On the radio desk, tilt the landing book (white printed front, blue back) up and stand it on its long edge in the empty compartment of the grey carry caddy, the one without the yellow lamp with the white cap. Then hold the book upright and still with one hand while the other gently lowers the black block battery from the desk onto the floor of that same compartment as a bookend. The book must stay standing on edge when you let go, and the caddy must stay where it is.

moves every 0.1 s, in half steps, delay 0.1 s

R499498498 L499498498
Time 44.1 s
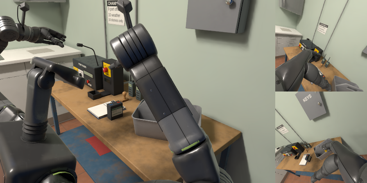C523 R495543399450550571584505555096t515488623i521606624m504606625r487607622l472604602e531581316 L414541488583549527523514404096t515512623i521394624m504394625r487393622l472396602e324575457

R503506500e503506508 L503504500
R505520504e513524522 L505518504e506518501
R509536506498500501500e521542537 L509534506498500501500e510536503
R509548506e523552540 L509546506e513550508
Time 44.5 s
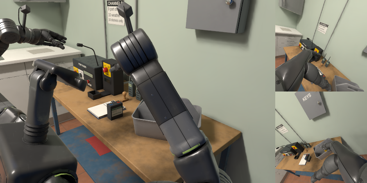C523 R495546399450550571584505555096t515488623i521606624m504606625r487607622l472604602e532583319 L415544488583549527523514404096t515512623i521394624m504394625r487393622l472396602e324577457

R506556505500500503500e523558535 L506556505498500501500e512560511
R501550502e519552531 L503552500e511560509
R499542498e516544530 L499542498e515554507
R498536497e514540530 L498534497e516550506
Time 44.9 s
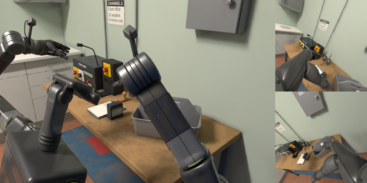C523 R497558401450549571584507554096t515488623i521606624m504606625r487607622l472604602e537596326 L417556490582550526523512404096t515512623i521394624m504394625r487393622l472396602e327589459

R498536497e514540530 L498536497e516552506
R498536497e512538531 L498538497e515552504
R497536495e511536529 L497536495e515552504
R493532493e508534526 L494532492e516550501
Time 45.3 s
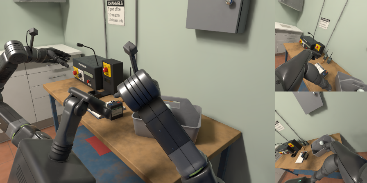C523 R497566401450550571584507554096t515488623i521606624m504606625r487607622l472604602e541605333 L417564490582550526523512404096t515512623i521394624m504394625r487393622l472396602e330601460

R489524491502500499500e504526529 L490524490502500499500e518548497
R488508489502500496500e498514526 L488508489e514534492
R490496490 L489496491502500499500e505512494
Le498500497
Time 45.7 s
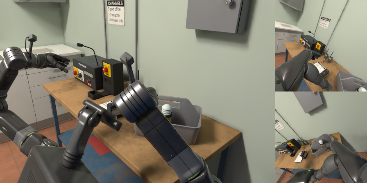C523 R495571399451550571584505554096t515488623i521606624m504606625r487607622l472604602e541610339 L415569488583550527523513404096t515512623i521394624m504394625r487393622l472396602e334611460

hold
hold
hold
hold
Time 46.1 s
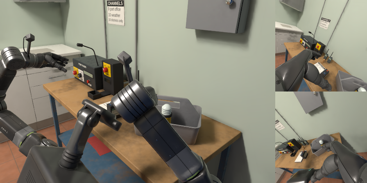C523 R495571399451550571584505554096t515488623i521606624m504606625r487607622l472604602e541610338 L414568488583549527523513404096t515512623i521394624m504394625r487393622l472396602e333611459

Li501500500r500507501l500501500
Li502500500m501500500r500533498l502518507
Lm502500500r502561474l505549500
Lr502554453l507562474
